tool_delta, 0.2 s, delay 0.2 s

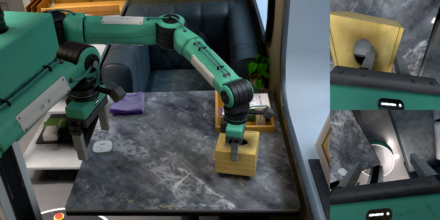R -213 592 837, 0 100 0, -31 0 -95, 110. L 152 835 1067, -1 100 0, -27 0 -96, 40. Camera 1683, -4 53 85, 100 8 0

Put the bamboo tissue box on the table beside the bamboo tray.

R500500500500500500500 L537416506500501487494
